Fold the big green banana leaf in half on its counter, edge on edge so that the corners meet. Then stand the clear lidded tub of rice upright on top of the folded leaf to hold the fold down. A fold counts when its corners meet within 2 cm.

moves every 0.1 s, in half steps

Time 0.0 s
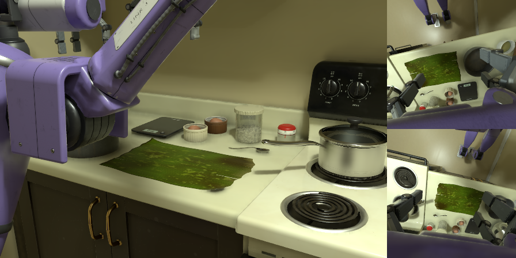C517 R484516475500600500415500552128e509479398 L427528522500600500414500552128e348487543

hold
R503500500
R508502499502502501500
R520504498503506502500
R532506495505510504500e514520483
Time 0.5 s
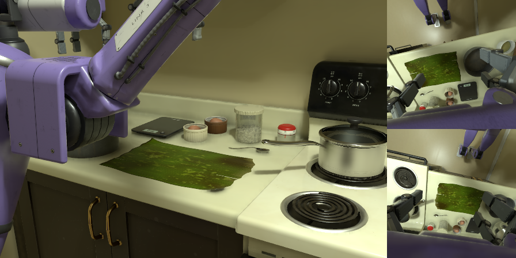C517 R486516475499600501416499554128e511481397 L426528522500600500415500552128e348487543

R545510492506512505500e518528476
R556514490506516505500e527538473
R564522489508518506500e532548472
R570532489508518509500e538560471
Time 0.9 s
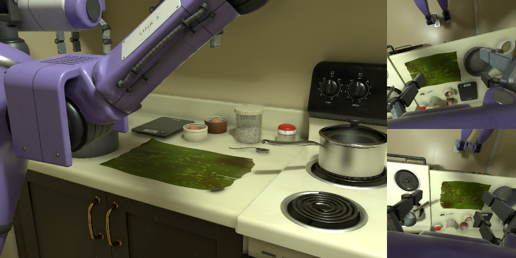C517 R498519473495600507423492563128e516489392 L426528522500600500415500552128e347487543

R573544491507520511500e541570476
R574558497506520512500e544578483
R568570505503518512500e546588493
R559582513502514514500e546594506
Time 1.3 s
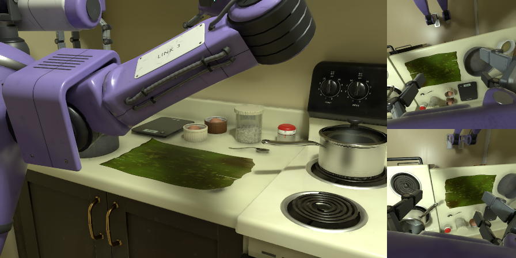C517 R513531472486598513434481573128e526507388 L427528522500600500415500552128e347486543

R547592524499512514500e545598520
R532600537497508513500e543600536
R512606550496502512500e538598552
R494608563494498511500e534598570
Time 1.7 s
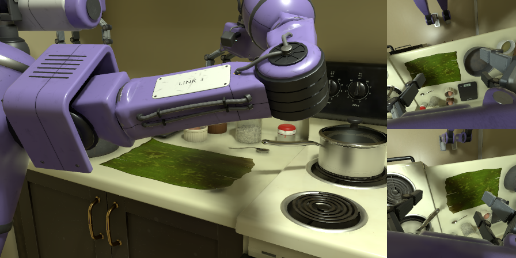C517 R521553480476596512441475577128e535529396 L427528522500600500415500552128e348487543

R475602574493492509500e528592588
R461592586493488505500e518576603
R452580594497486498500e510560604
R446560598499486492500e501540612
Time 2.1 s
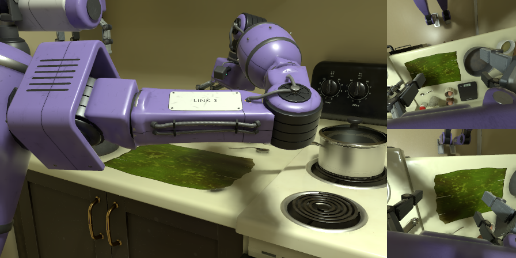C517 R513573498471596505436477573128e540546417 L427528522500600500415500552128e348486543

R439550594499484489500e494530612
R435540589500482487500e487518607
R435534584501482486500e482506600
R436528575502484481500e478498597
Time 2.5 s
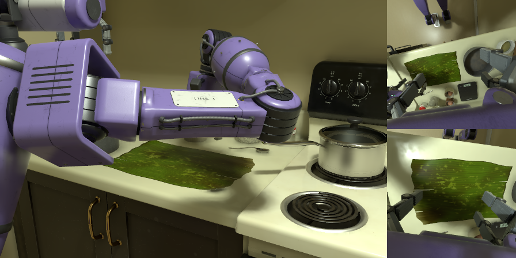C517 R499583517480598499425485564128e537551442 L427528522500600500415500552128e348487544

R439518564502484481500e475490587
R444514555504484482500e475486574
R451510546505486484500e476486560
R460508535503488487500e478486551
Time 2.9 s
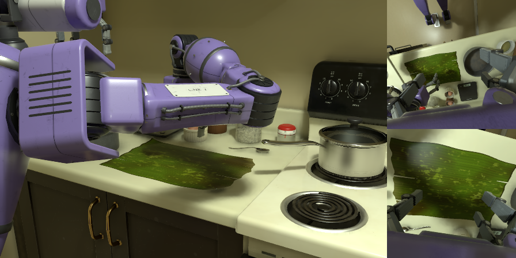C517 R487587530494600499417496555128e531548460 L427528522500600500415500552128e348486543

R472504526503492490500e482488539
R481502518503494492500e487492526
R490500510
hold
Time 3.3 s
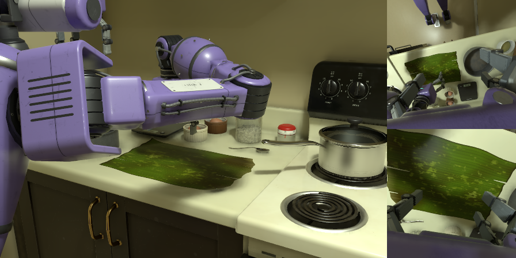C517 R482588534500600500414500551128e528546466 L427528522500600500415500552128e348487543

hold
hold
R500506500500500500460 L496500499
R498532499500500500460e503494492 L477500494
